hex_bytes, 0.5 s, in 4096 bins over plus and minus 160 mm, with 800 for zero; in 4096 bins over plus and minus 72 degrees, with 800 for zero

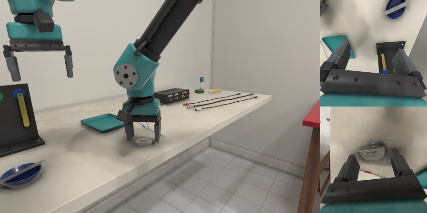R -54 215 505, 1 100 5, -99 0 15, 70. L -266 25 432, 0 100 0, -87 0 -49, 94. Camera 237, -1 25 97, 100 3 0

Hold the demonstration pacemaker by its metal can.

7FC7FB86A8028018074987FF800800800800800000
